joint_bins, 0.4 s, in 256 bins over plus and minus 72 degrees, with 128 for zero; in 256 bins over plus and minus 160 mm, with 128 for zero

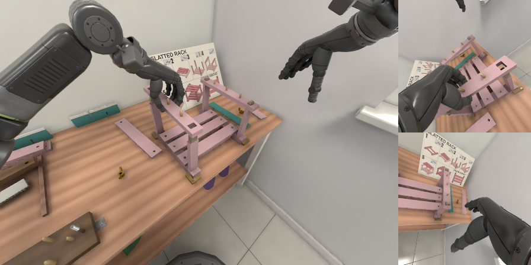R joints 128 68 -78 109 -92 95 -140, 467 -328 1088, 0 0 -100, 100 0 0, 96, tips 15 -12 123, 21 106 124, 4 106 125, -13 107 122, -28 104 102. L joints 101 24 -62 90 88 -81 3, 527 2 1013, 1 -1 -100, -46 89 -1, 30, tips 15 -24 124, 21 -69 125, 4 -69 125, -13 -69 122, -28 -66 110. Torso joints 179. Base. Camera 165 -17 1261, 69 -14 -71, -17 -99 3

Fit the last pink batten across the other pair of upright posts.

128 128 128 128 128 128 128 255 128 128 128 128 128 128 128 128 128 128 128 128 128 128 128 127 128 128 129 127 128 129 40 128 128 128 128 128 128 128 128 128 128 128 128 128 128 128 128 128 128 128
